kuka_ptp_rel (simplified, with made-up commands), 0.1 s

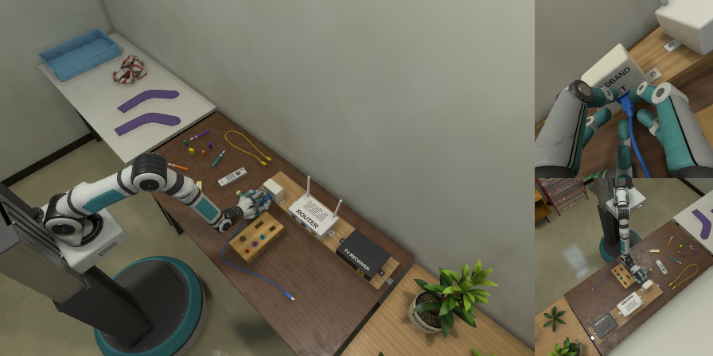R joints 34 60 102 141 57 14, 701 -272 826, 95 0 -32, -32 4 -95, 36, tips 0 -25 146, 23 -7 147, 15 22 146, -15 22 146, -24 -8 146. Torso joints 676. Base. Camera 195 -902 2049, 39 46 -80, 72 -70 -5

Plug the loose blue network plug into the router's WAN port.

PTP_REL {A1 0.31, A2 -1.98, A3 1.75, A4 -0.87, A5 -1.91, A6 0.43}
GRIP(34.8)
SET_ring({ring_x 0.0, ring_y -0.9, ring_z 0.9})
